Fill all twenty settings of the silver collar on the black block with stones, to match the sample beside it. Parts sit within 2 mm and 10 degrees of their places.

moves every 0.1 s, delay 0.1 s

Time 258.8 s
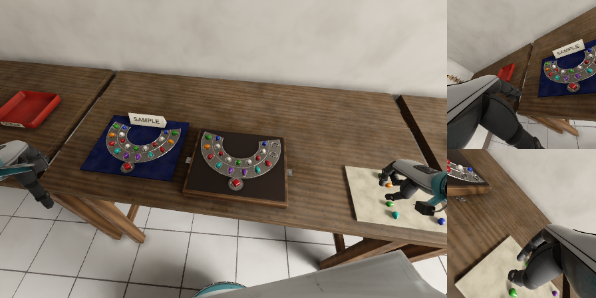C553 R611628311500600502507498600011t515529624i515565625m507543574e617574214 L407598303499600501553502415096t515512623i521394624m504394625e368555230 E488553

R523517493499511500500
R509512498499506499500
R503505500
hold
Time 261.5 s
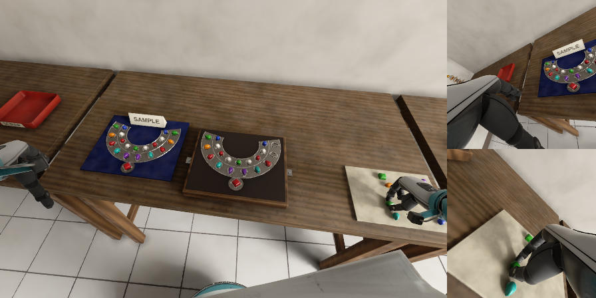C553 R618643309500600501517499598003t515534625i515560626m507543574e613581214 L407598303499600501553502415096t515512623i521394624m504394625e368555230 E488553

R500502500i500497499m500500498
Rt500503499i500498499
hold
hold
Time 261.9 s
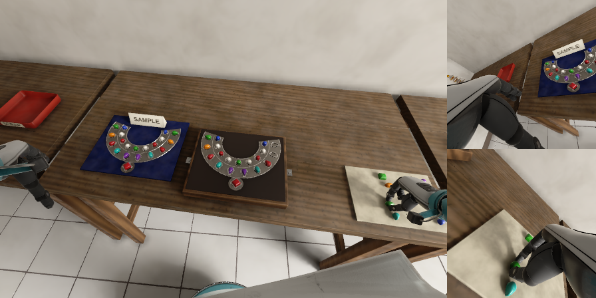C553 R618643309500600501517499599003t515534624i516560626m507544572e613581214 L407598303499600501553502415096t515512623i521394624m504394625e368555230 E488553

R500500500
R500498500
R500495500
R500491500
R499487500
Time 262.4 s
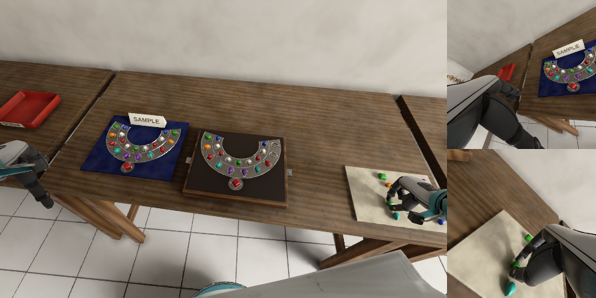C553 R618641309500600501517499598003t515534624i516560626m507543572e613580214 L407598303499600501553502415096t515512623i521394624m504394625e368555230 E488553

R497486502
R494489504
R485493510500499500500
R473494518
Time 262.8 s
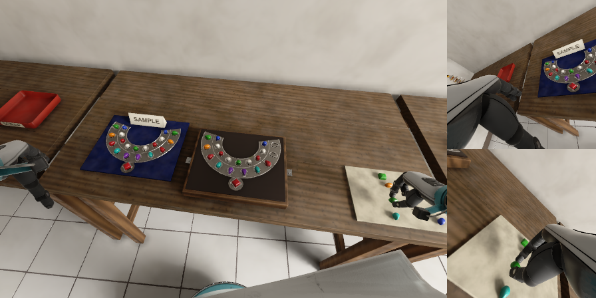C553 R616637310500600501517499599003t515534624i516560626m507543572e614580215 L407598303499600501553502415096t515512623i521394624m504394625e368555230 E488553

R463492524500498500500
R457491528
R454490529
R453490530501499500500
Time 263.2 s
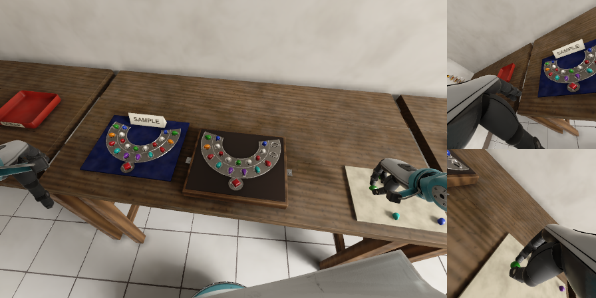C553 R600633321500600501515499599003t515534624i516560626m507543572e612588227 L407598303499600501553502415096t515512623i521394624m504394625e368555230 E488553

R453490530
R453489530500499500500
R453490529500499501500
R454492529500498501500
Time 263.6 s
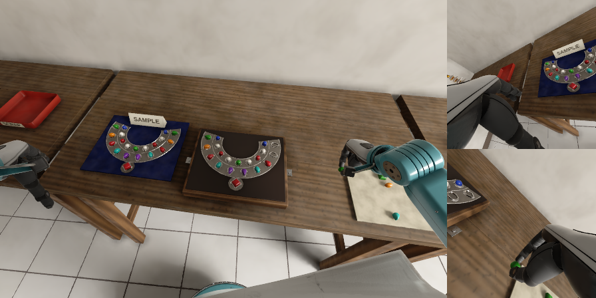C553 R580629333501600502514498599003t515534624i516560626m507543572e606596245 L407598303499600501553502415096t515512623i521394624m504394625e368555230 E488553

R454494530
R454497530
R453499529500499500500
R453500529500498500500
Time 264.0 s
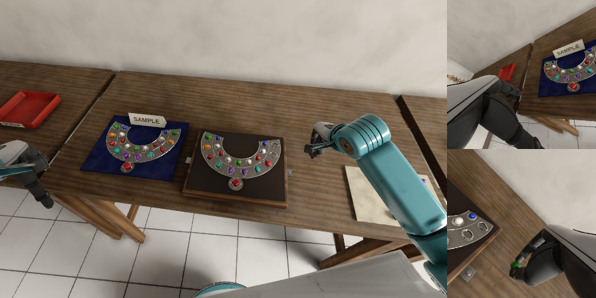C553 R561627346500600501513499599003t515534624i516560626m507543572e593601263 L407598303499600501553502415096t515512623i521394624m504394625e368555230 E488553

R457502527
R465504522
R475506515501499501500
R485508509
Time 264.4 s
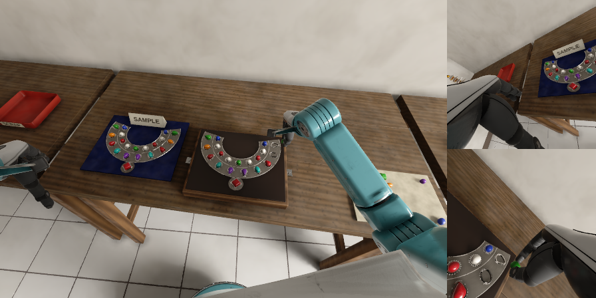C553 R544628356500600501511499599003t515534624i516560626m507543572e580602274 L407598303499600501553502415096t515512623i521394624m504394625e368555230 E488553

R493508504
hold
hold
hold
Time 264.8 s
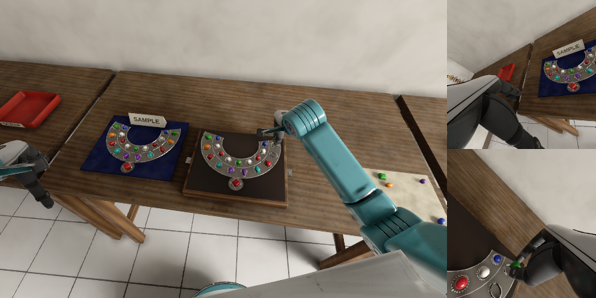C553 R541631358500600502510498599003t515534624i516560626m507543572e579603274 L407598303499600501553502415096t515512623i521394624m504394625e368555230 E488553

hold
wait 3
R500504500500499499500
R500508500500498499500
R500509499500498500500
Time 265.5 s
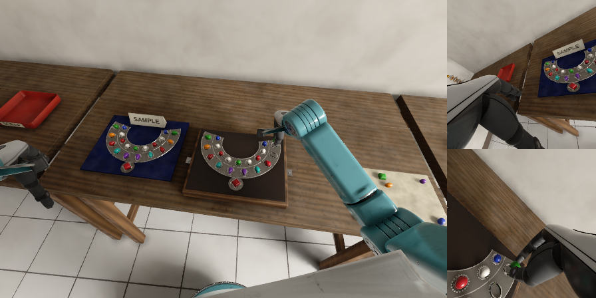C553 R542632358501600502509498600003t515534624i516560626m507543572e579603274 L407598303499600501553502415096t515512623i521394624m504394625e368555230 E488553

R500508499500498500500
R500506500
R500505500
R499504500
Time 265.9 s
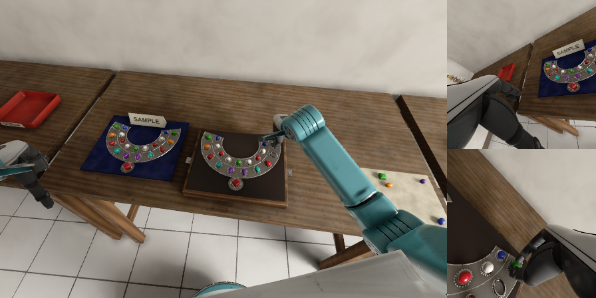C553 R542635358501600502507498600003t515534624i516560626m507543572e579603273 L407598303499600501553502415096t515512623i521394624m504394625e368555230 E488553

R500503500
R500502500
hold
hold
R500501500t500501500i500499500
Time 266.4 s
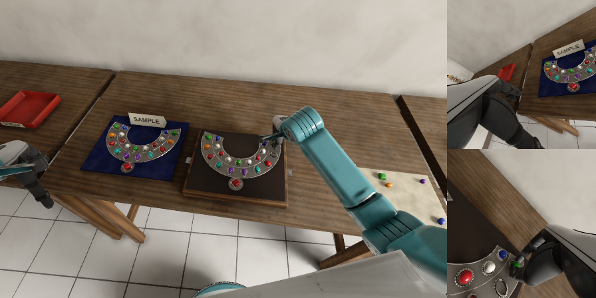C553 R541635358501600502507498600003t515534624i516560625m507543572e579603273 L407598303499600501553502415096t515512623i521394624m504394625e368555230 E488553

R500500500t500499500i500499500
Ri500501500
R500499500t500498500i500502500
R500496500t500498500i500503500
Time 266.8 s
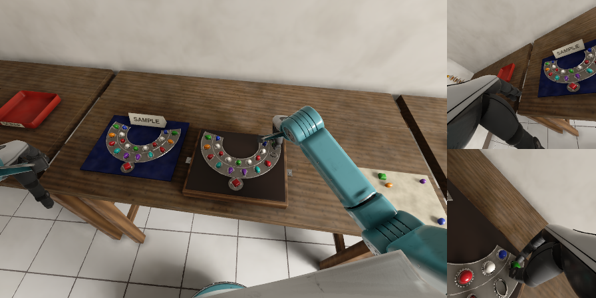C553 R541635357501600502507498600005t515532624i516561626m507543572e579603273 L407598303499600501553502415096t515512623i521394624m504394625e368555230 E488553

R501492500t500497500i499503500
R504486499500499500500t500497500i499503500m500500501
R509481496
R522478491500499500500i500502500m500500502
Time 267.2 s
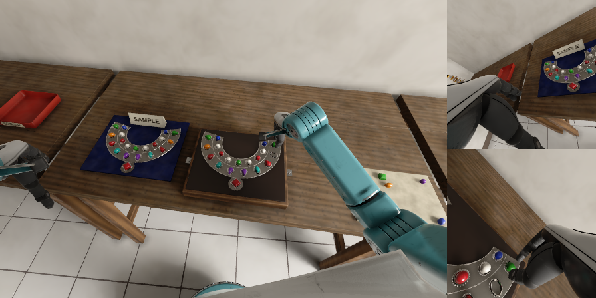C553 R543630357501600502506498600009t514529624i515564626m507544573e581602273 L407598303499600501553502415096t515512623i521394624m504394625e368555230 E488553

R534478486500498500500e533491490
R543481482
R547486481499498500500
R548491481499498500500
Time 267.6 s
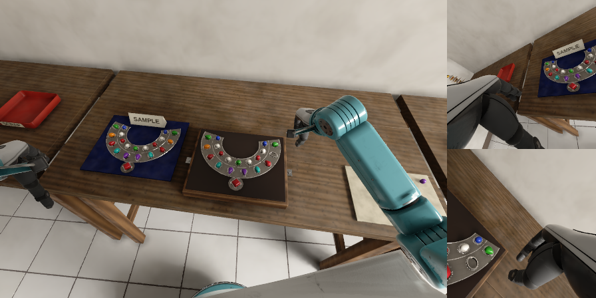C553 R560622350500600502504498600010t515529624i515565626m507544574e596598266 L407598303499600501553502415096t515512623i521394624m504394625e368555229 E488553

R548493481
R548495480500498500500
R549497480
R549499480500498500500
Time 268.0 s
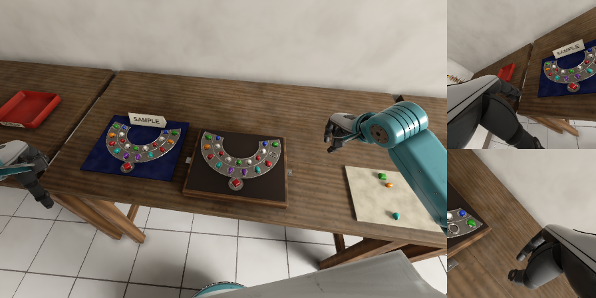C553 R580620342500600502501498600010t515529624i515565626m507544574e610591253 L407598303499600501553502415096t515512623i521394624m504394625e368555229 E488553

R548502481
R548504481499498500500
R548506480
R549508480500498499500
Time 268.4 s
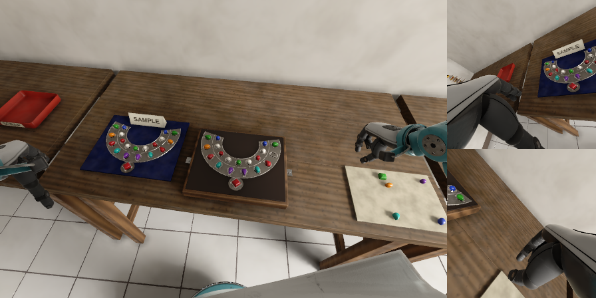C553 R600621333500600501498499600010t515529624i515565626m507544574e617585239 L407598303499600501553502415096t515512623i521394624m504394625e368555229 E488553

R548511481
R546516482500499500500
R542520483499499500500
R530522487
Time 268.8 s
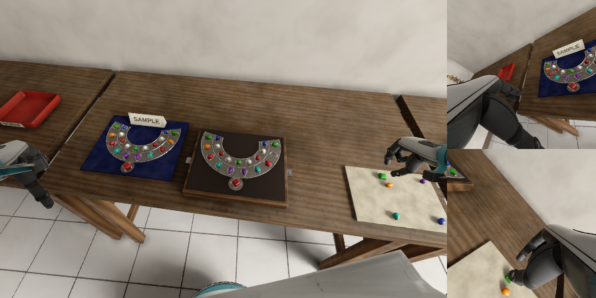C553 R619627326500600502496498600010t515529624i515565626m507544574e618582229 L407598303499600501553502415096t515512623i521394624m504394625e368555230 E488553

R517520493500499499500
R507512497
hold
hold
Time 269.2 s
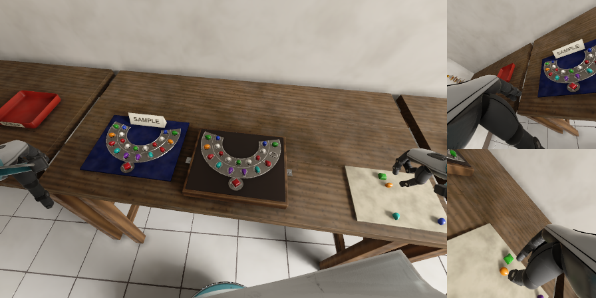C553 R624632324500600502495498600010t515529624i515565626m507544574e617582228 L407598303499600501553502415096t515512623i521394624m504394625e368555230 E488553

hold
R500509501500501500500
R500517502
R500519501500502501500
R500516501
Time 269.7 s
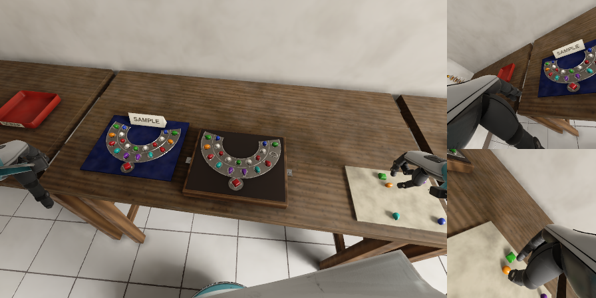C553 R624637324500600502496498600010t515529624i515565626m507544574e616584229 L407598303499600501553502415096t515512623i521394624m504394625e368555230 E488553

R500513500500501500500
R500510500
R500507500
R500505500
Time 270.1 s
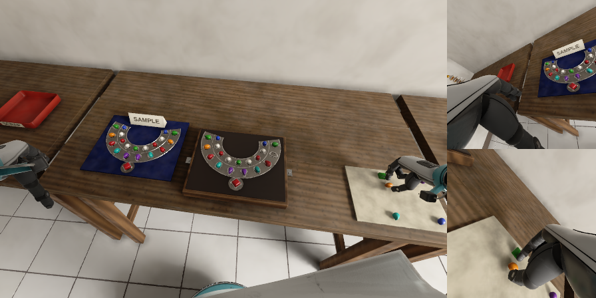C553 R624642324500600502498498600010t515529624i515565626m507544574e615585229 L407598303499600501553502415096t515512623i521394624m504394625e368555230 E488553

R500503500
hold
hold
Rt501505500i501494500
hold
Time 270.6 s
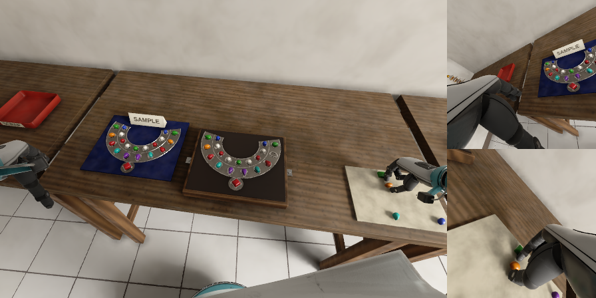C553 R624643324500600502498498600010t515529624i515565626m507544574e615586229 L407598303499600501553502415096t515512623i521394624m504394625e368555230 E488553

Rt500506500i500494500
Rt500506500i500494500
Rt500506500i500494500
Rt500502499i500497499
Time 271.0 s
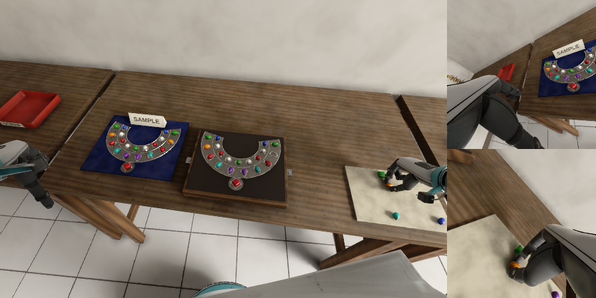C553 R624643324500600501498498600003t515533625i516558626m507544574e615585230 L407598303499600501553502415096t515512623i521394624m504394625e368555230 E488553

Rt501503499m499500499
Rm500500498
hold
R500502500t500503499
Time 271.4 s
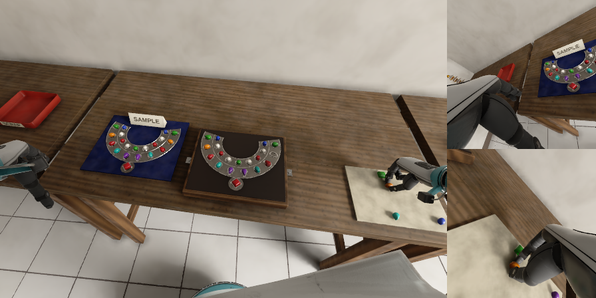C553 R624643324500600502498498600003t515533625i516558626m506544573e615585230 L407598303499600501553502415096t515512623i521394624m504394625e368555230 E488553

hold
hold
hold
R500500500
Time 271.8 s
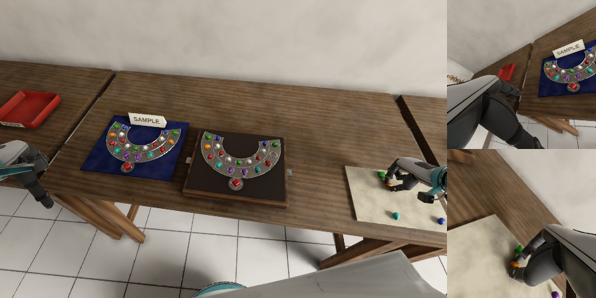C553 R624643324500600502498498600003t515533625i516558626m507544572e615586230 L407598303499600501553502415096t515512623i521394624m504394625e368555230 E488553

R500498500
R501495500
R500491500500501500500
R499487500500502500500
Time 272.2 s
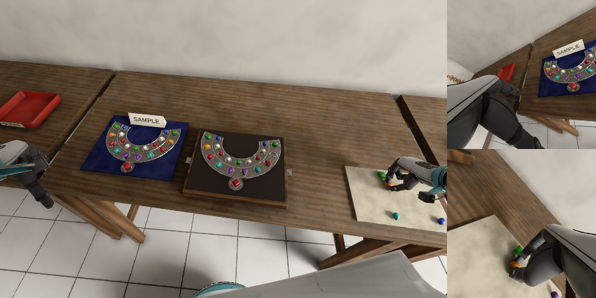C553 R624641324500600501498499600003t515533625i516558626m507544572e615585229 L407598303499600501553502415096t515512623i521394624m504394625e368555230 E488553

R497487501500504500500
R493490502500506500500
R484492505500507500500
R470493509500507500500
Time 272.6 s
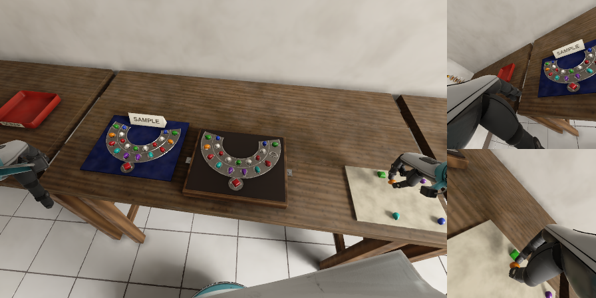C553 R622637325500600501504499600003t515533625i516558626m507544572e614586229 L407598303499600501553502415096t515512623i521394624m504394625e368555230 E488553

R459493512500507500500
R452491514500507500500e480522514
R449490514500507500500
R448490514500507500500
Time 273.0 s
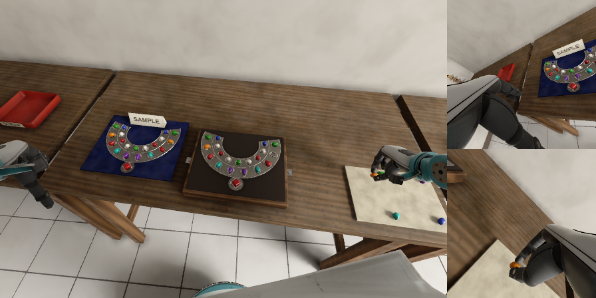C553 R605633330500600501515499599003t515533625i516558626m507544572e606595234 L407598303499600501553502415096t515512623i521394624m504394625e368555230 E488553

R448490514500507500500
R448490515500507500500
R447491515500506500500
R447491514500506501500
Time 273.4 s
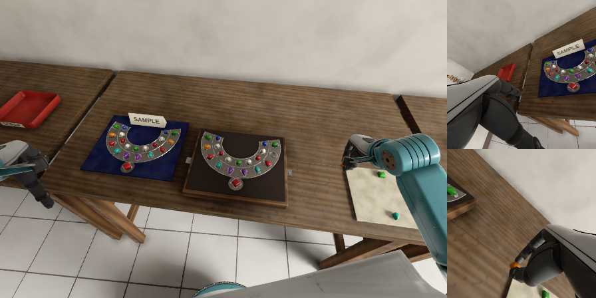C553 R583629336501600501525498597003t515533625i516558626m507544572e595603246 L407598303499600501553502415096t515512623i521394624m504394625e368555230 E488553

R448493514500507501500
R448497514500507500500
R448500515500507500500
R448501515500507500500
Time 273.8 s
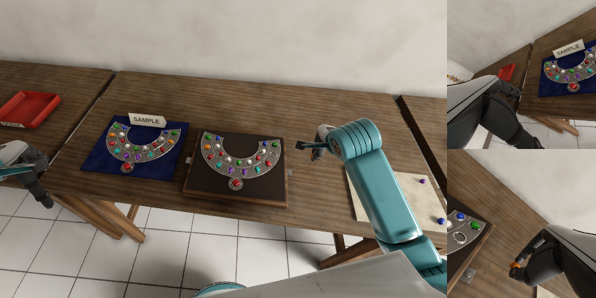C553 R561627342501600502534498594003t515533625i516558626m507544572e579608259 L407598303499600501553502415096t515512623i521394624m504394625e368555230 E488553

R453502513500506500500
R461504510500506500500e476498521
R473506507500505500500e489496517
R484508505500504500500e493498509
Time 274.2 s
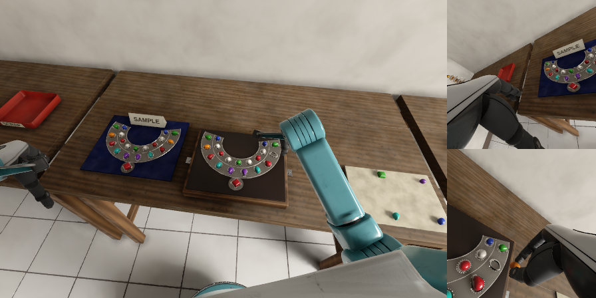C553 R543628347501600501543498590003t515533625i516558626m507544572e568608267 L407598303499600501553502415096t515512623i521394624m504394625e368555230 E488553

R492507502500503501500e494500502
R497504500
hold
hold
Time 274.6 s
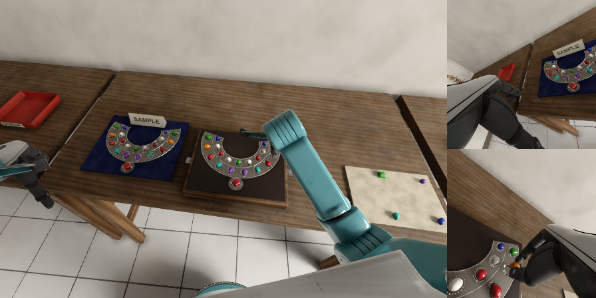C553 R539631348500600501546499589003t515533625i516558626m507544572e567608268 L407598303499600501553502415096t515512623i521394624m504394625e368555230 E488553

hold
hold
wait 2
R500504500500499500500
R500508500
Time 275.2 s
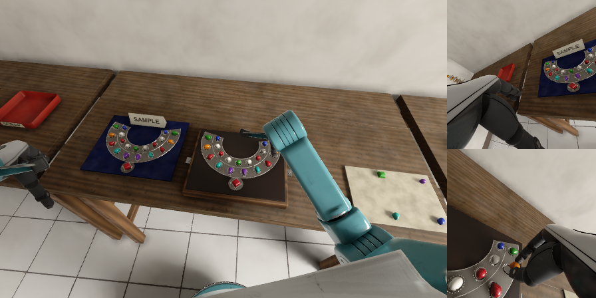C553 R540631348500600501546499589003t515533625i516558626m507544572e567608268 L407598303499600501553502415096t515512623i521394624m504394625e368555230 E488553

R500509500500498499500
R500508500
R500506500
R499505500
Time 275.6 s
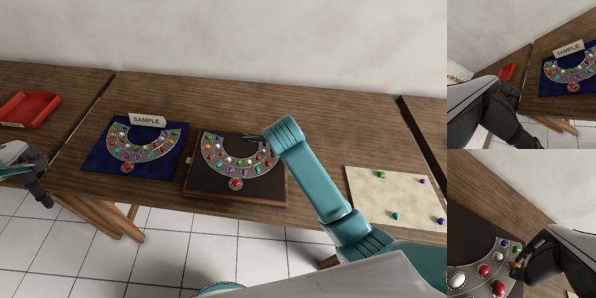C553 R540634348501600501544498590003t515533625i516558626m507544572e567608266 L407598303499600501553502415096t515512623i521394624m504394625e368555230 E488553

R499504500
R500503500
hold
hold
Rt500501500i500499500
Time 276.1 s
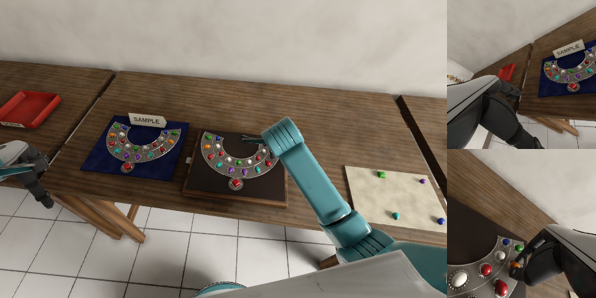C553 R540635348501600501544498590003t515533625i516558626m507544572e567608266 L407598303499600501553502415096t515512623i521394624m504394625e368555230 E488553

R500500500t500499500i500499500
Ri500501500
Rt500498500i500502500
Rt500498500i500503500
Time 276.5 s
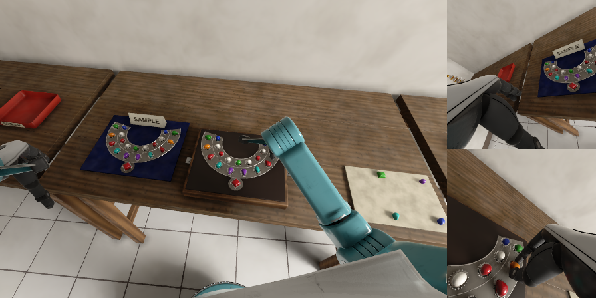C553 R540635348501600501544498590004t515532625i516559626m507544572e567608266 L407598303499600501553502415096t515512623i521394624m504394625e368555230 E488553

R500499500t500497500i499504500
R500496500t500495500i499505500m500500501
R500492500500499500500t500497500
R500491500500492500500t501499500
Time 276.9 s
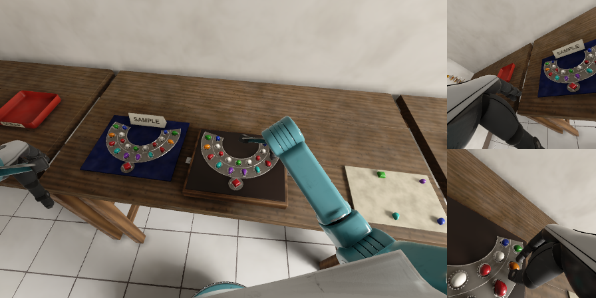C553 R540634348501600501544498590011t514528625i515564626m507544573e567608267 L407598303499600501553502415096t515512623i521394624m504394625e368555230 E488553

R501490501500483500500m499500501
R504489503500474500500
R507487506500468501500t500501500
R512487509500465501500
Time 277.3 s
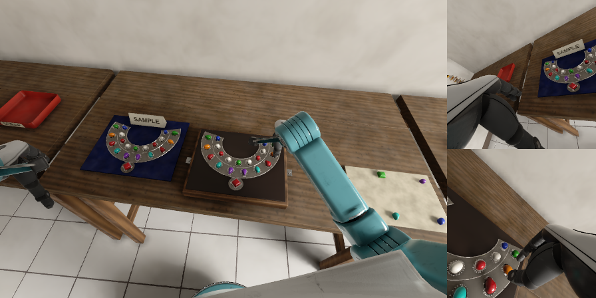C553 R541629349501600501512498599011t515528625i515564626m506544574e578606267 L407598303499600501553502415096t515512623i521394624m504394625e368555230 E488553

R515487512500464500500
R517488514500464500500
R518489515500464501500
R518490515499464501500
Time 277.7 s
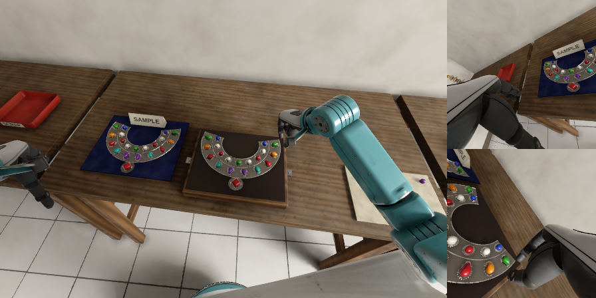C553 R547625354500600501461499592010t515529625i515564626m506544574e594597273 L407598303499600501553502415096t515512623i521394624m504394625e368555230 E488553

R519491516499464501500
R519492516500464501500
R520492516500464501500
R519492516500465500500
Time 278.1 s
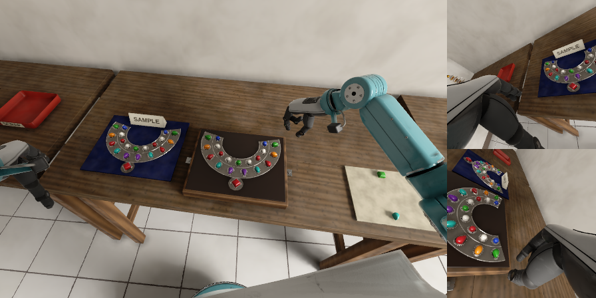C553 R555621360499600500420499560010t515529625i515564626m506544574e600586282 L407598303499600501553502415096t515512623i521394624m504394625e368555230 E488553

R518493515500468500500
R513494512500474500500
R509496508501481500500
R505498503501490500500
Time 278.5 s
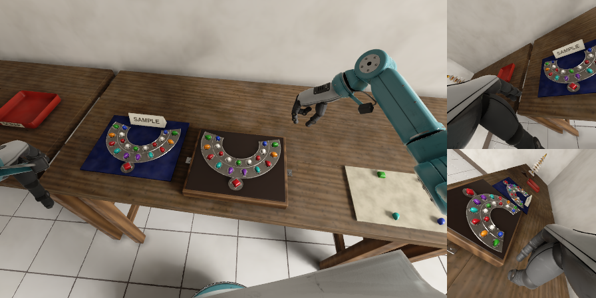C553 R561619366498600500403498526010t515529625i515564626m506544574e597578293 L407598303499600501553502415096t515512623i521394624m504394625e368555230 E488553

R501499501500496500500
R500500500
hold
hold
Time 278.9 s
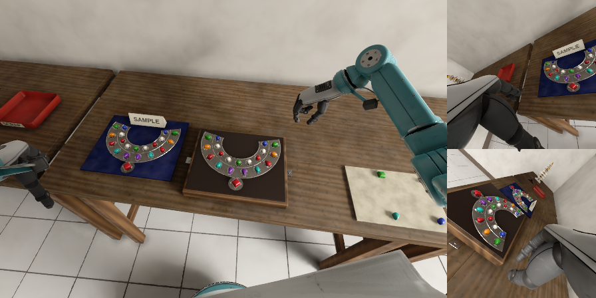C553 R561618366498600500403498522010t515529625i515564626m506544574e596578294 L407598303499600501553502415096t515512623i521394624m504394625e368555230 E488553

hold
hold
hold
hold
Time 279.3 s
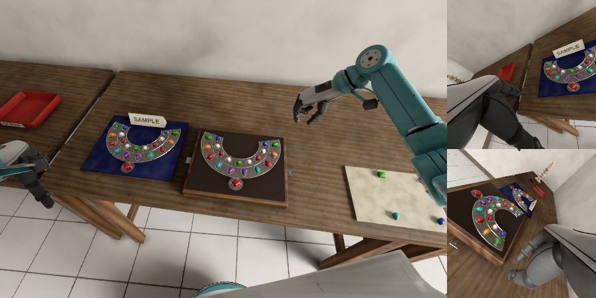C553 R561618366498600500403498523010t515529625i515564626m506544574e596578294 L407598303499600501553502415096t515512623i521394624m504394625e368555230 E488553

hold
hold
hold
hold
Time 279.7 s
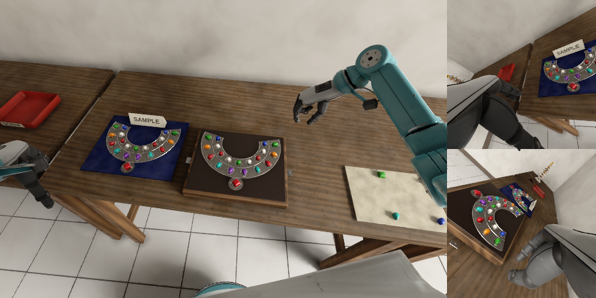C553 R561618366498600500403498523010t515529625i515564626m506544574e596578294 L407598303499600501553502415096t515512623i521394624m504394625e368555230 E488553

done
